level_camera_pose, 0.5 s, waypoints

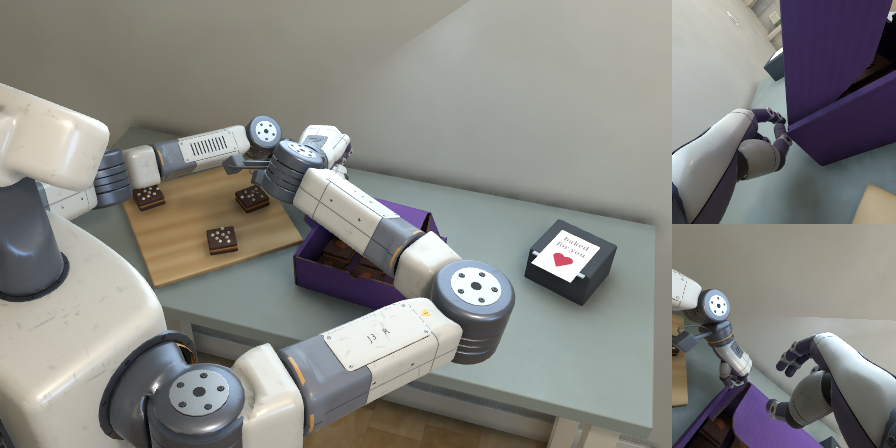R -28 771 1024, 18 89 42, 18 -45 88, 38, tips 15 20 125, 23 73 125, 6 73 125, -10 40 66, -22 39 60. L -1 988 1166, 30 95 -7, -93 31 19, 0, tips 33 -78 95, 29 -110 121, 5 -40 64, -10 -38 59, -22 -38 54. Camera 1835, -1 66 75, 100 1 0
R493693506518589542518455588038t500500500i500500500m500500500r500500500l500500500 L500747541530595493407531519000t500500500i500500500m500500500r500500500l500500500

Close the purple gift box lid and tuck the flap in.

Rr500500499 L499747542530595494407531519000r500501500
